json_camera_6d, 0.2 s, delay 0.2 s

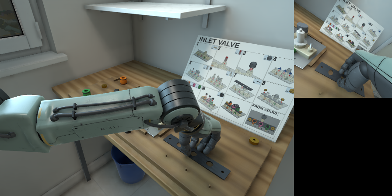R 134 147 541, -1 83 56, 76 -36 54, 18, tips 19 37 148, 27 71 150, 5 78 149, -16 78 145. Base. Camera 448, -2 -86 -52
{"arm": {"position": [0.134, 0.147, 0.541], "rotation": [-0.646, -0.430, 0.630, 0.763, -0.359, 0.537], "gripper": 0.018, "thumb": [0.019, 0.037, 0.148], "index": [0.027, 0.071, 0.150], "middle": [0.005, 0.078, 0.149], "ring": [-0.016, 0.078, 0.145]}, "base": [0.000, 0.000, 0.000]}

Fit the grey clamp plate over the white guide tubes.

{"arm": {"position": [0.132, 0.128, 0.529], "rotation": [-0.648, -0.429, 0.630, 0.762, -0.359, 0.539], "gripper": 0.003, "thumb": [0.022, 0.054, 0.143], "index": [0.027, 0.058, 0.146], "middle": [0.005, 0.075, 0.148], "ring": [-0.016, 0.077, 0.145]}, "base": [0.000, 0.000, 0.000]}
